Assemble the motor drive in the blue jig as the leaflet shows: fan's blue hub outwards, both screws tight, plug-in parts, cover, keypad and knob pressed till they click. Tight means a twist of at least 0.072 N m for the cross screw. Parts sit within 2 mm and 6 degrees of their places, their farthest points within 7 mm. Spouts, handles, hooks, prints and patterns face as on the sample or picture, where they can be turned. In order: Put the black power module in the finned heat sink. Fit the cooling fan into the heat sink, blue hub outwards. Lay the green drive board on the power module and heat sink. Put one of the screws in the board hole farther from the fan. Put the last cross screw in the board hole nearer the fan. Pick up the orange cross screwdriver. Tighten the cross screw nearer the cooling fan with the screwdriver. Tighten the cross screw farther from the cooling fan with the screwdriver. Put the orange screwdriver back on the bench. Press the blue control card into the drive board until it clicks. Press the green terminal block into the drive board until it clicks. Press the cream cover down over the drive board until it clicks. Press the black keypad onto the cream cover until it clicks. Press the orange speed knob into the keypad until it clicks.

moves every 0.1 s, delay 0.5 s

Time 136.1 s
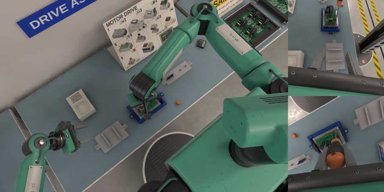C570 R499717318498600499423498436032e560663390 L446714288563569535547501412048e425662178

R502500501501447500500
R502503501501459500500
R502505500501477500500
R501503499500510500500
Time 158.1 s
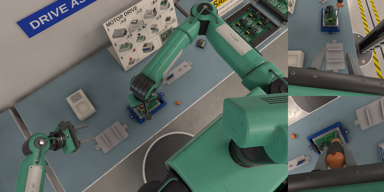C570 R499719318498600500411498455032e560663390 L446714288563569535547501412048e425662178

R501504500499555500500
R501504500499556500500
R501504501499556500500
R501504501499557500500
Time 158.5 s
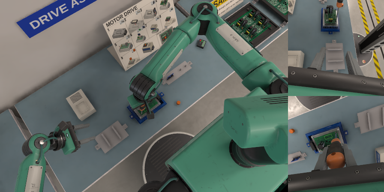C570 R499719318498600500407499463032e559663389 L446714288563569535547501412048e425662178

R501504501499557500500
R501504501500556500500
R501504501500557500500
R502504501499557500500
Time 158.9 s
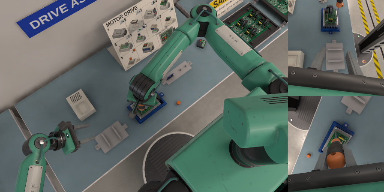C570 R499719318498600500409499542032e560666389 L446714288563569535547501412048e425662178

R502504501499557500500
R502504501499553500500
R502504500500534500500
R502504500500514500500
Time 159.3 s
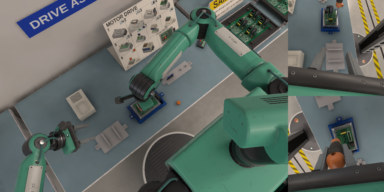C570 R498719319498600500469500595032e560670389 L446714288563569535547501412048e425662178

hold
hold
R501503500500497500500
R501501500500492500500
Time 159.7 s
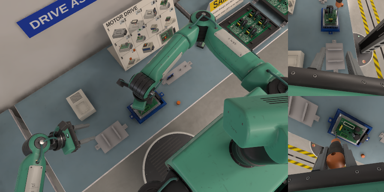C570 R499719319498600500535501593032e561673389 L446714288563569535547501412048e425662178

R502498500500494500500
R502494500
R502493500
R502496499
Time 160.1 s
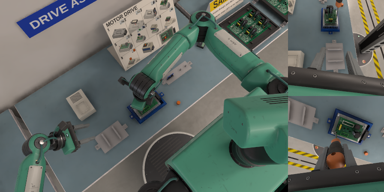C570 R499719319498600500536501593032e561673389 L446714288563569535547501412048e425662178

hold
hold
R501504500500502500500
R501507500500505500500
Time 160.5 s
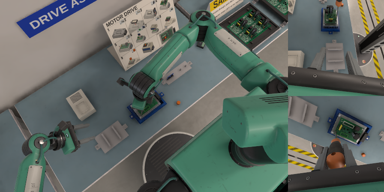C570 R499717319498600500530501595032e561672389 L446714288563569535547501412048e425662178

R502501500
R502494500
R502493500
hold
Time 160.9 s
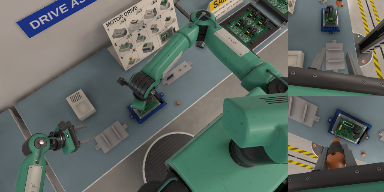C570 R499718319498600500532501595032e561673389 L446714288563569535547501412048e425662178

hold
hold
R501504499500494501500
R501507499500490501500
